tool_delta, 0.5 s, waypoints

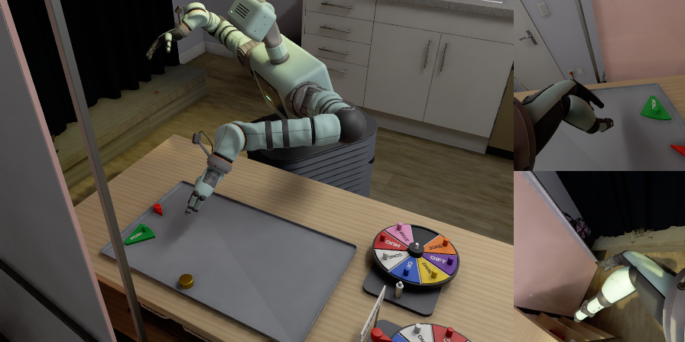R -369 670 1642, -27 42 -87, -84 34 42, 81, tips 13 -10 103, 18 89 104, 3 90 105. L -183 773 911, -53 85 5, 9 -1 100, 14, tips 12 -21 105, 13 -58 106, 6 -37 62. Base. Camera 881, -1 59 81, 100 2 0

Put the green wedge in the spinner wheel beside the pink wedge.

R500500500500500500500 L573504574500508500501t500499500i500500500m500500500 B500500500
